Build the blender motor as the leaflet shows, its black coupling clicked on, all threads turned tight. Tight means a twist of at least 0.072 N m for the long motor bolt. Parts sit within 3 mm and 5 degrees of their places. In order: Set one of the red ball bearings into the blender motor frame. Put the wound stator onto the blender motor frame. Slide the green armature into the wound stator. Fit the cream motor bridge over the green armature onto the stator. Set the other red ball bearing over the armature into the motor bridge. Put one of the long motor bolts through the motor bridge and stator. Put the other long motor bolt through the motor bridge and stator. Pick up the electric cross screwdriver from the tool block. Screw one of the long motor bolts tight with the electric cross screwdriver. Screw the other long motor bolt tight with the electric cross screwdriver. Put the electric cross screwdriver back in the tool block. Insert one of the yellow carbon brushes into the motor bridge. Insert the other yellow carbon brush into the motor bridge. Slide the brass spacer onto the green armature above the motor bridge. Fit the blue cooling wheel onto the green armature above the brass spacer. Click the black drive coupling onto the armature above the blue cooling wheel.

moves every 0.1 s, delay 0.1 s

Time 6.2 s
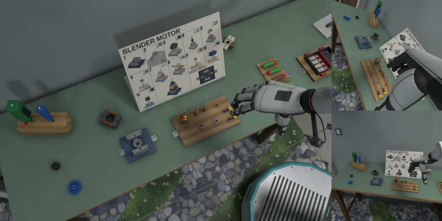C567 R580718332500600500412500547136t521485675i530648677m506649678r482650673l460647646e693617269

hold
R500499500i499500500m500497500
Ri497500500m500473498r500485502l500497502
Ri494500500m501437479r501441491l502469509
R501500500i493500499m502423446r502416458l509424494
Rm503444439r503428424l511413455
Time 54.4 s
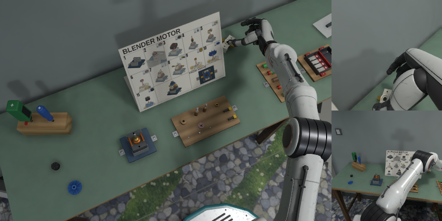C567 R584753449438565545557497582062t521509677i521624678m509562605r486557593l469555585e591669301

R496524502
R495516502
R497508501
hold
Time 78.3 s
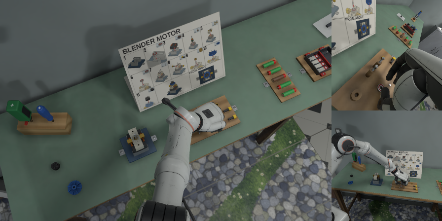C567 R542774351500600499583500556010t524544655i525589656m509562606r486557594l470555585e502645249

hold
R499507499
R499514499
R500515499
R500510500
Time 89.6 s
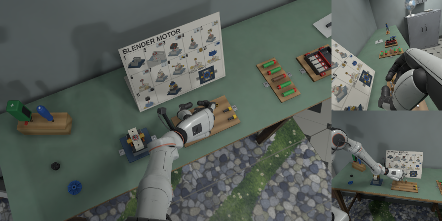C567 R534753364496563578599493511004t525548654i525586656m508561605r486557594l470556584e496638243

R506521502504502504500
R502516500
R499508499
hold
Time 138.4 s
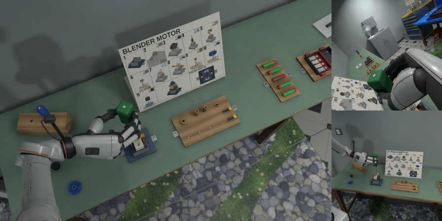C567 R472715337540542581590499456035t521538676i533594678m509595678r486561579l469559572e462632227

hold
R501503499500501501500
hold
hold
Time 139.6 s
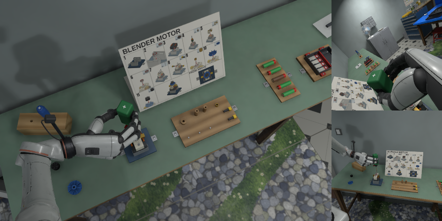C567 R472716337540542581590500456035t521538676i535594678m509595678r486561579l469559572e462633228

hold
R501504499
hold
hold
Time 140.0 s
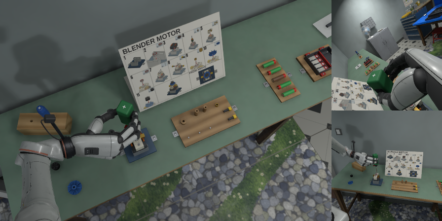C567 R472716337541542581589500455035t521538676i535594678m509595678r486561579l469559572e461633228

hold
hold
hold
hold
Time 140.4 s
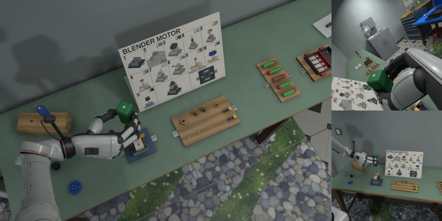C567 R472716337541542581589500455035t521538676i535594678m509595678r486561579l469559572e461633228

hold
hold
R502504499499501500500
hold
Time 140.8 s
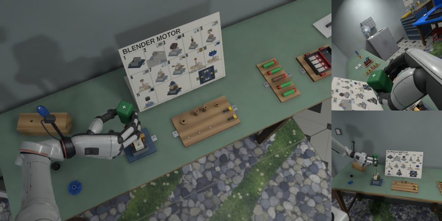C567 R472716337541542581589500455035t521538676i535594678m509595678r486561579l469559572e461633228

hold
hold
hold
hold
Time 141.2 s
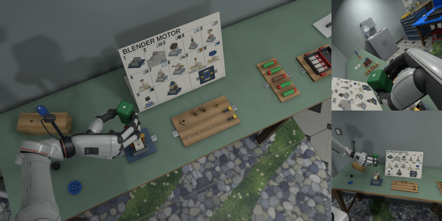C567 R472716337542542581589499454035t521538676i535594678m509595678r486561579l469559572e461633229

R501503499500501501500
hold
hold
R502504499
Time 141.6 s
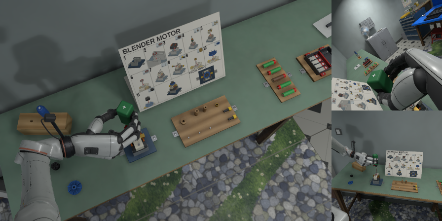C567 R472716337542542580589500454035t521538676i535594678m509595678r486561579l469559572e461633229

hold
hold
hold
hold
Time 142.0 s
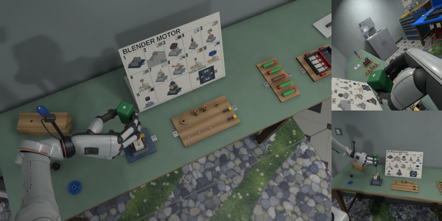C567 R472717337542542580589500454035t521539676i535594678m509595678r486561579l469559572e461634229

hold
hold
hold
hold
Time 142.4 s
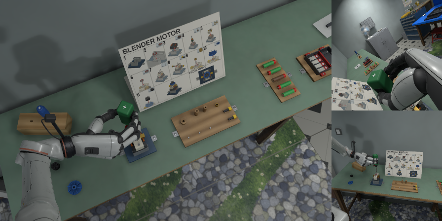C567 R472717337541542581589500454035t521539676i535595678m509596678r486561579l469559572e461633229

hold
hold
Rt505540485i495474492m498476490
hold
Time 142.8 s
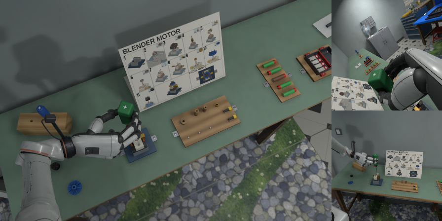C567 R472716337540542581590500456035t520541675i535596679m510598679r486561579l469559572e461633228

hold
hold
hold
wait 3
R502502498499501500500t506539486m499475490
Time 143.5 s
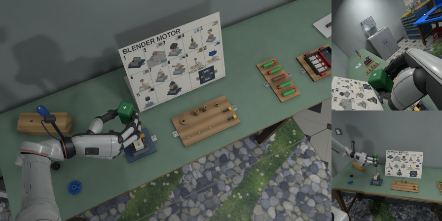C567 R472716337540542581590500455035t520541675i534597679m509598679r486561579l469559572e461633228

R502500498499500500500
R503499498500498500500
R503499498500498500500
R502497498500499500500
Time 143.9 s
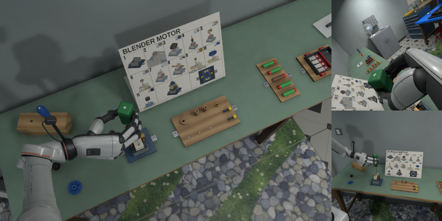C567 R472716337538542582591500458035t520540675i534596679m510598679r486561579l469559572e462632227

R501494498
R501487495500500500500t507541485m498477490
R497479491500499499500
R483478488500496499500
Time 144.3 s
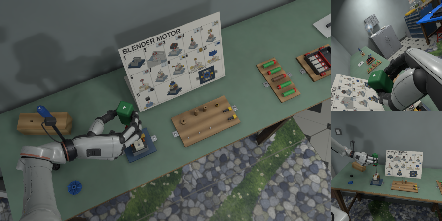C567 R472713336536542583592500460035t520539676i534595679m509596678r486561579l469559572e464630225

R467484489500493500500
R456489493499491499500
R453493497499491499500
R451496500499492499500
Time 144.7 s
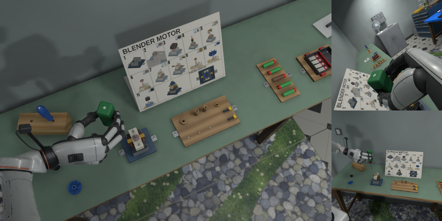C567 R456707332527543586595498470035t520539676i533595679m508596678r486561579l469559572e463627218

R450497502499492499500
R451499503499492499500
R452500504499492499500
R452501505499492499500
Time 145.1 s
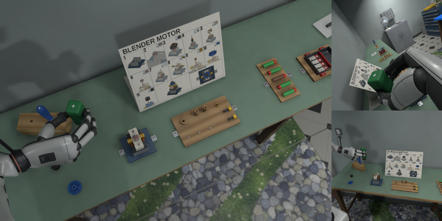C567 R436706333520544587598496480035t520539676i533595679m508596678r486561579l469559572e455631219

R452502506499493499500
R451503507500493500500
R452504508500493500500
R453505509501494501500
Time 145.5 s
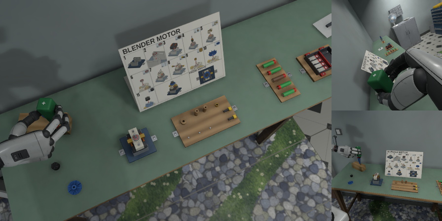C567 R414708336512546588599494489035t521539676i533595679m508596678r486561579l469559572e445638222

R454506509501494501500
R452507510501494502500
R454508512502495503500
R458511513503496503500
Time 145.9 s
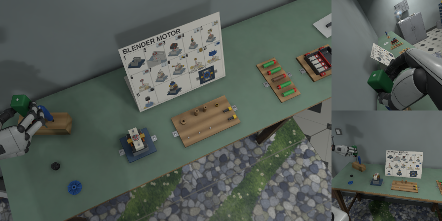C567 R389712341505546589600496497035t521539676i533595679m508596678r486561579l469559572e433650226

R462513515503496504500
R470514515503497504500
R481513514503498503500
R490514509
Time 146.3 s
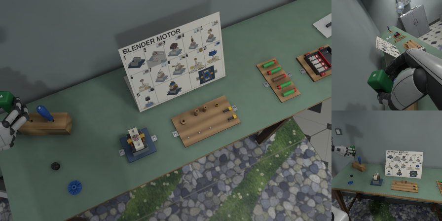C567 R374718347501543590600500499035t521539676i533595679m508596678r486561579l469559572e424666230

R498511503
R502506500501499501500t505542484m500479492
hold
hold
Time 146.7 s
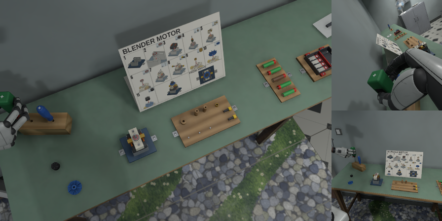C567 R372723349499542591600501500035t520539676i533595679m509596678r486561579l469559572e421673232

R501498499
hold
R501499499
R501500500
R501500500
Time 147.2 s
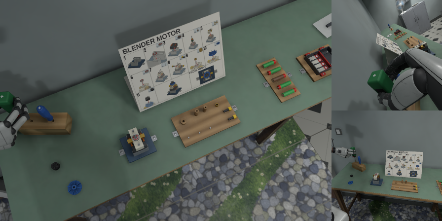C567 R372723349499542591600501500035t520539676i534595679m509596678r486561579l469559572e422673232

R501501499
R501501499
R501503499
R502503499
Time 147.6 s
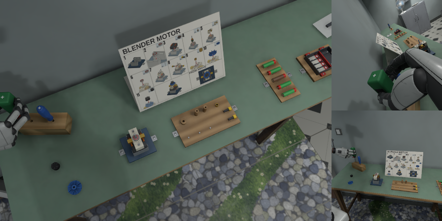C567 R371724349499542591600501500035t520539676i534595679m509596678r486561579l469559572e421674232

R502503499
hold
hold
hold
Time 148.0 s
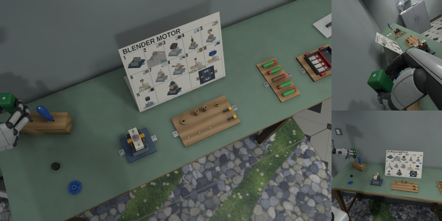C567 R372726350499542591600501500035t520539676i534595679m509596678r486561579l469559572e421674232

hold
hold
hold
R502497498
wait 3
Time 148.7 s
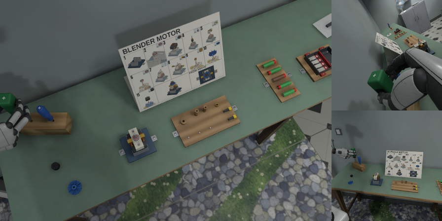C567 R372725349499542591600502500035t520539676i534595679m509596678r486561579l469559572e421674232

R501508499
R502518500
R502524500
R502523500500500500500
R501519499
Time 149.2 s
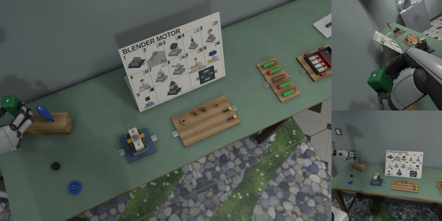C567 R372733350499542591600502500035t520539676i534595679m509596678r486561579l469559572e420677233

R502515499499500500500
R502507499
hold
hold
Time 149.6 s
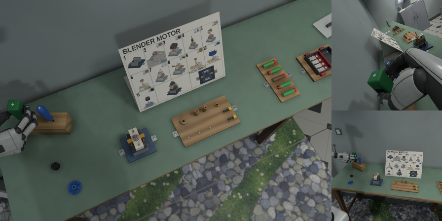C567 R372740350499542591600502500035t520539676i534595679m509596678r486561579l469559572e419681234

hold
Rt503522494i499488497m499489496
Rt501500500i500499500m500499500
Rt500499500i500501500m500501500
Rt500499500i500502500m500502500
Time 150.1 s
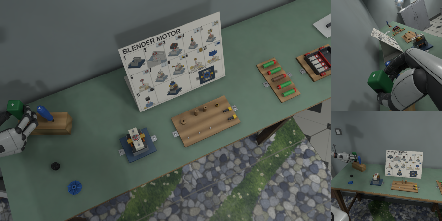C567 R372740350499543590600502500038t520536676i534595679m509596678r486561579l469559572e419681234

Rt500500499i500503500m500502500
R501499499t500499500i500503500m500503500
Rt501493500i500508500m500507500r500500504l501498504
Rt501492500i500507499r500498505l500498504
Rt501494500i500504499m500504499r500497510l501497508
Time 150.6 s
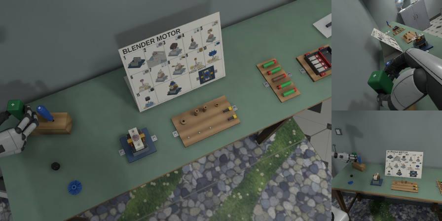C567 R372740350499543590600502500045t520534676i534600679m509601678r486561580l469559573e419681234

Rt500498500l501498506
Rr500500505l500500505
Rr500500503l500500502
Rr500500503l501500503
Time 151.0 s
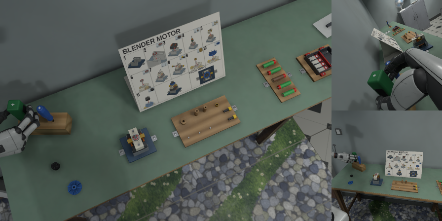C567 R372740350499543590600502500055t521528676i534604678m509605678r486558590l469556581e419681234

R501498499l501500502
Rr500499502l501500502
hold
R501497495
R501493488
R501490481
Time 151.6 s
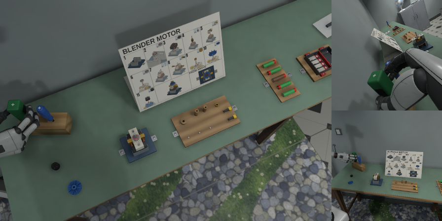C567 R372740349499543590600501500055t521528676i534604678m509605677r486557593l470556584e419680234

R501488477
R501489478500500500500
R501490481
R501493487
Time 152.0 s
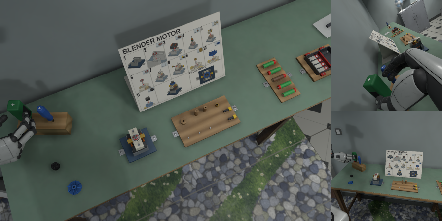C567 R372735340498542591600502501055t521528676i534604678m509605677r486557593l470556584e420671229

R501497494
R502499499
hold
hold
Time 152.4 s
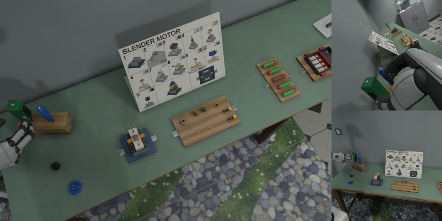C567 R372734337499542591600501501055t521528676i534604678m509605677r486557593l470556584e420669227

Rt500499501i499502501m500498500
Rt500490502i497513502m499487495
Rt500475502i494525502m498465469
Rt500465500i493535499m499463446
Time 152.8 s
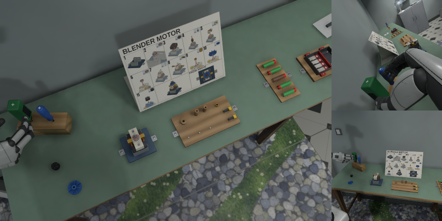C567 R372734337499542591600501501060t521523678i532612680m508596674r486557593l470556584e420669227

Rt501469498i492530497m501474441
Rt501479497i494518496m502492461
Ri496507498m501499484
Ri498502499m500499493
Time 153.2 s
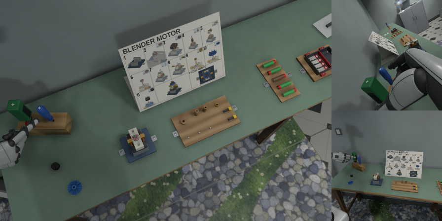C567 R372734337499542591600501501097t522486676i523646677m509563610r486557593l470556584e420669227

Rm500499497
R503497496500499498500t499509501i499494501
R507495491501497495500t500514502i500488502
R515493488503495492500t500516501i500484501
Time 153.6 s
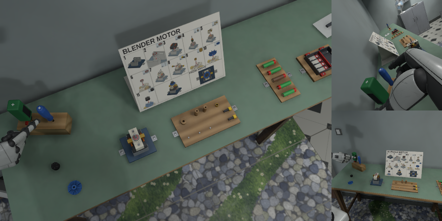C567 R372733336499542591600499502092t522489676i521644677m509562606r486557593l470556584e421668227

R525492487504493488500t500513500i500487500
R533493489505492486500t500511500i500488500
R538494492505491485500t500512500i500488500
R541496495505491485500t500514500i500487500
